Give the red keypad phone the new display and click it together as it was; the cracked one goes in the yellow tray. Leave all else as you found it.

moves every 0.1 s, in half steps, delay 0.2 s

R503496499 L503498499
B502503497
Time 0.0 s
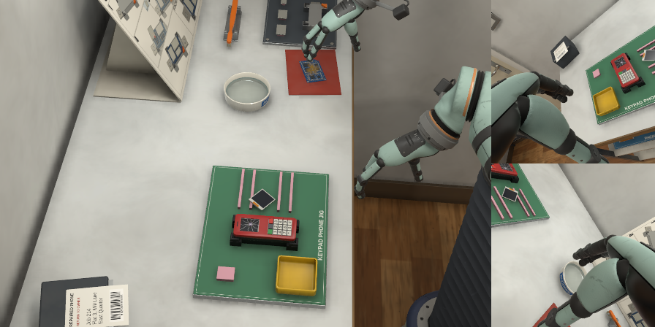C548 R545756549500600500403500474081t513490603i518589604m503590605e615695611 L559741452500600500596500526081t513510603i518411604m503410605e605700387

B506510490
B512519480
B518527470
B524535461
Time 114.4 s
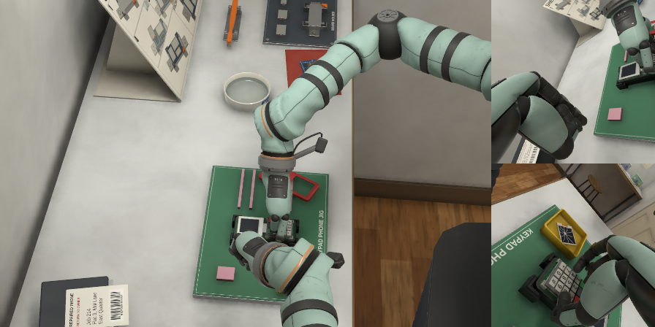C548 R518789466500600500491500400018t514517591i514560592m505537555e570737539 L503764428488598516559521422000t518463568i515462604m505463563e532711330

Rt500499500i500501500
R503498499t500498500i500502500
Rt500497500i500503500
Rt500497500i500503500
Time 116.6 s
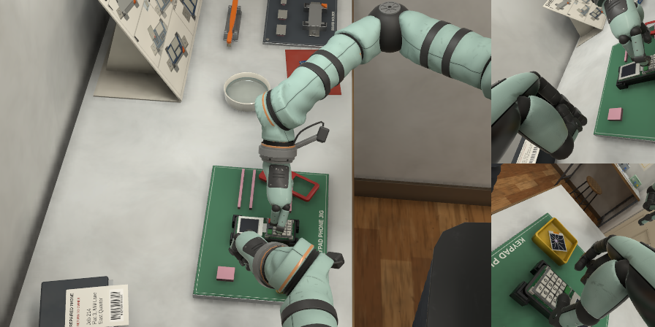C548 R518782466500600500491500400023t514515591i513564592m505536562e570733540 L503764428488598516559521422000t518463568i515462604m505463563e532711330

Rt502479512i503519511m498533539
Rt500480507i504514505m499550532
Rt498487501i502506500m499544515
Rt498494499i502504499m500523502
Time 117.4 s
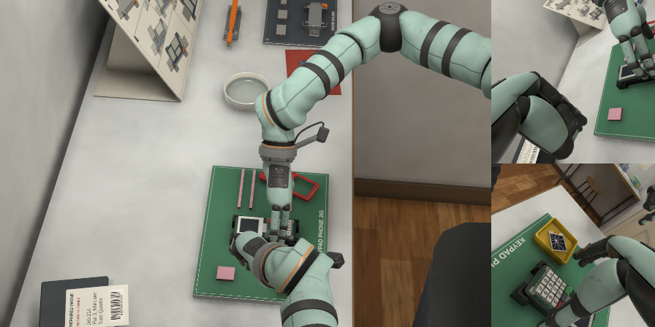C548 R518783466500600500491500400081t513490603i518589604m503588605e570733540 L503764428488598516559521422000t518463568i515462604m505463563e532711330

R502496519499504502500t500511501i500488501m500488500
R503498533500510500500t500512501i500488501m500488500
R505498547500518500500t500506501i500498500m500501500
R505496561500526500500t500506500i500497500m500499500
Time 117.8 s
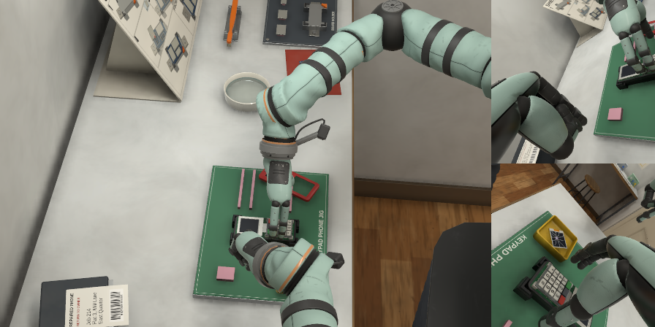C548 R518782469500600500488500401071t513497605i518579605m503581605e571733541 L503764428488598517559521422000t518463568i515462604m505463563e532711330

R504496574500530500500t499501500i500499500m500497500e546480537
R505498577500532500500t499502500i500496500
R505498577500532500500t500503500i500497500m500495500
R505502570500530500500t500502500i500499500m500501500
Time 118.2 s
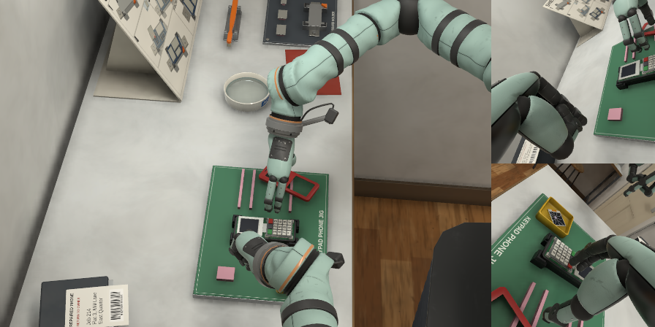C548 R518782482500600500471500404062t513503605i518576605m503579605e580730549 L503764428488598517559521422000t518463568i515462604m505463563e532711330

R504510558501526498500t500506500i500497500m500499500
R502514539503518499500t500501500i500499500m500498500
R503518520502508501500t500501500i500498500
R502516505t500499500i500501500
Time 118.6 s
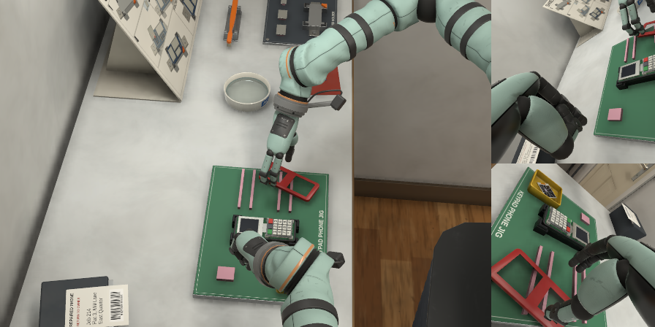C548 R519784498500600500449500414055t513507605i518573606m504576605e590728555 L503764428488598516559521422000t518463568i515462604m505463563e532711330

R502506501500502500500t500502500i500498500
Rt500499500i500501500
hold
Ri500501500
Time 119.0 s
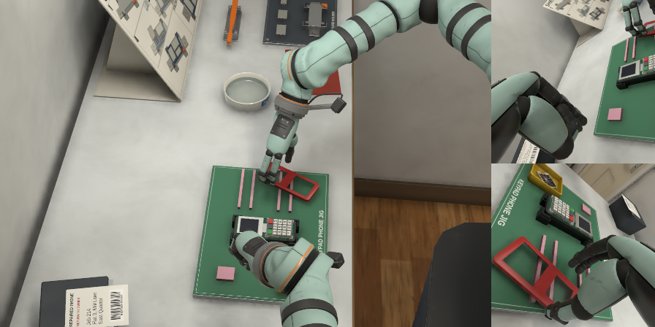C548 R519787500500600500446500416053t513507605i517572606m504573605e592729556 L503764428488598516559521422000t518463568i515462604m505463563e532711330

hold
hold
R499496497
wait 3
R503506499
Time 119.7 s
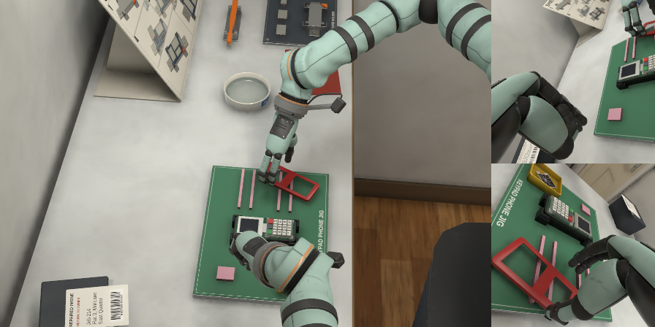C548 R518787500500600500446500416055t513506605i517573606m504573605e591729556 L503764428488598516559521422000t518463568i515462604m505463563e532711330

R503514499
R503516499500498500500
R502516501
R502514501
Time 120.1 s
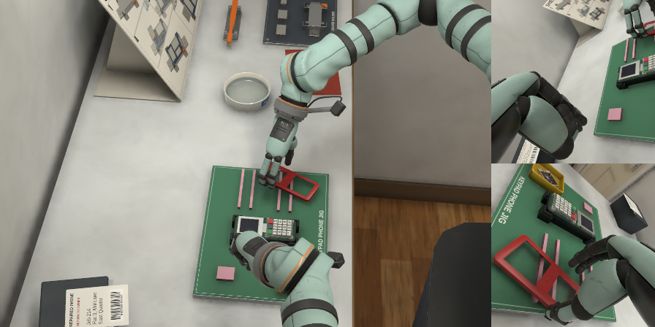C548 R519789500500600500447500415055t513506605i517573606m504573605e591730556 L503764428488598516559521422000t518463568i515462604m505463563e532711330

R503508499
hold
hold
Rt500501500i500498500m500497500
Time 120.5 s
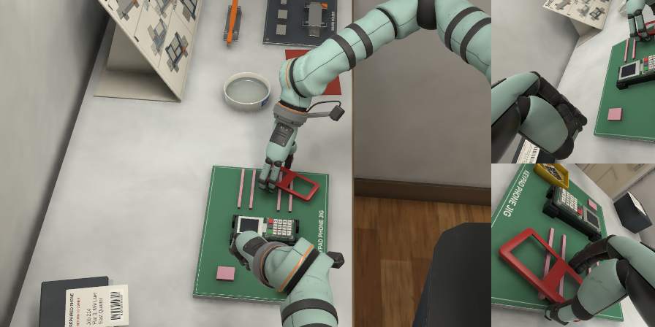C548 R519793500500600500447500415055t513506605i517573606m504573605e591732555 L503764428488598516559521422000t518463568i515462604m505463563e532711330

Rt500506500i500493500m500492500
Rt500510500i500489500m500488500
Ri500490500m500495500
Rt500498500i500500499m500499500
Rt500506499i500498499m500498499
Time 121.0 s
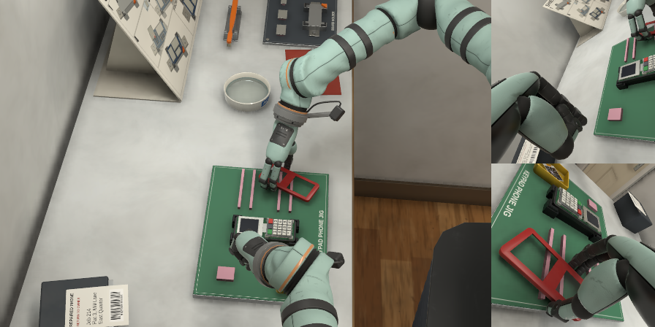C548 R519793500500600500447500415045t513509605i517567606m504567606e591732555 L503764428488598516559521422000t518463568i515462604m505463563e532711330

Rt501514498i500493499m500496499
Rt501519497i500490499m500494498
hold
Rt501518497i500487498m500491498
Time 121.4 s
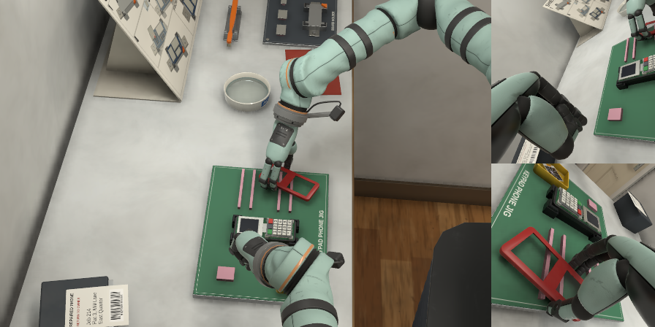C548 R519793500500600500447500415044t513510605i518566605m503567605e591732555 L503764428488598516559521422000t518463568i515462604m505463563e532711330

R503492499
R503486499
R501484498
R500482500
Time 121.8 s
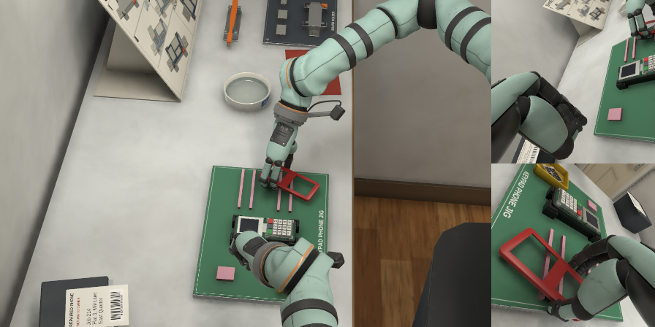C548 R519792500500600500447500415043t513510605i518565605m503566605e591732555 L503764428488598516559521422000t518463568i515462604m505463563e532711330

R502482501
R503488499
hold
hold
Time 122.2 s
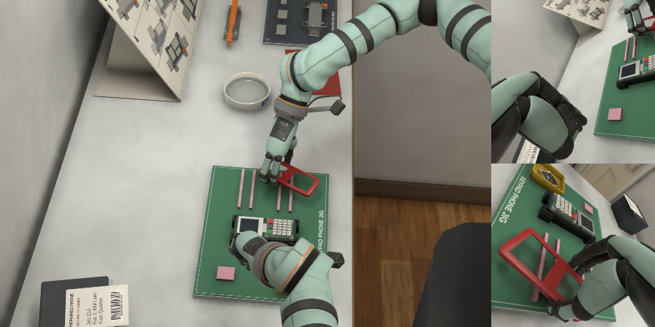C548 R519789500500600500447500415043t513510605i518565605m503566605e592730556 L503764428488598516559521422000t518463568i515462604m505463563e532711330

R502486496
R501474494
R495468484500494500500
R491470470500486500500
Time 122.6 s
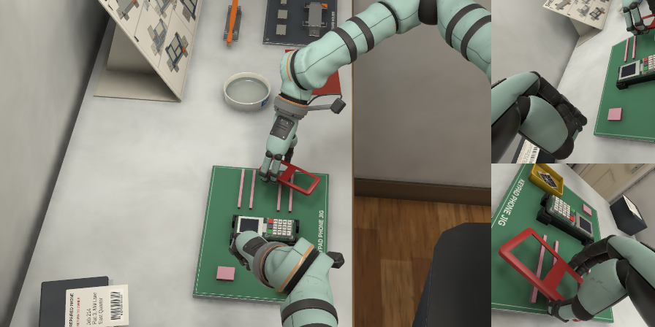C548 R519787500500600500447500415043t513510605i518565605m503565605e591729556 L503764428488598516559521422000t518463568i515462604m505463563e532711330

R484480453500480500500
R477492439500476500500
R473496430500472500500
R471498425502468501500
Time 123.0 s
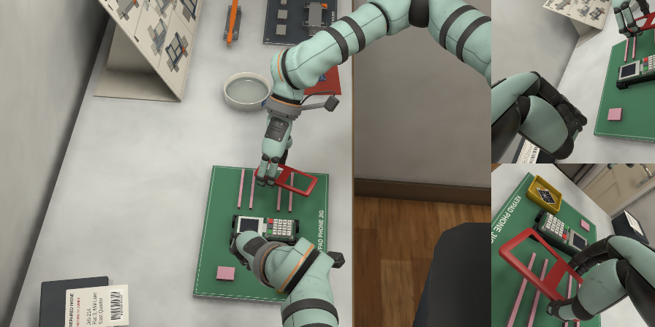C548 R516782493500600500455500410043t513510605i518565605m503565605e586729553 L503764428488598516559521422000t518463568i515462604m505463563e532711330

R473496425502468501500e433510443
R476498429500470500500e438508441
R481504441499476502500
R486514457499482502500
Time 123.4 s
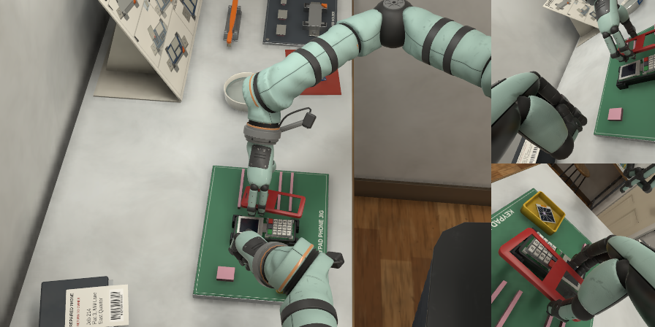C548 R509782475501600501481501402043t513510605i518565605m503565605e571732542 L503764428488598516559521422000t518463568i515462604m505463563e532711330

R492516476499490502500
R498514490500496500500
R501506498
hold
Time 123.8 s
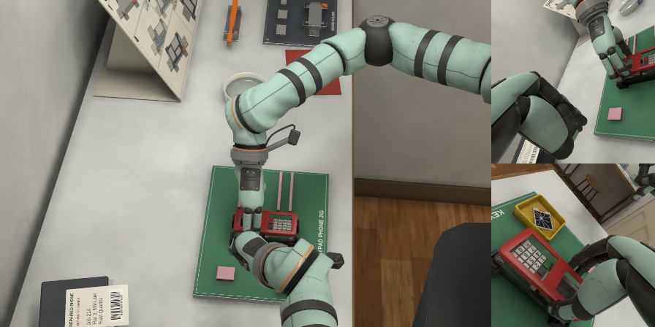C548 R506786467501600500492500400043t513510605i518565605m503565605e564735533 L503764428488598516559521422000t518463568i515462604m505463563e532711330

hold
R502498501
hold
hold
R504498502
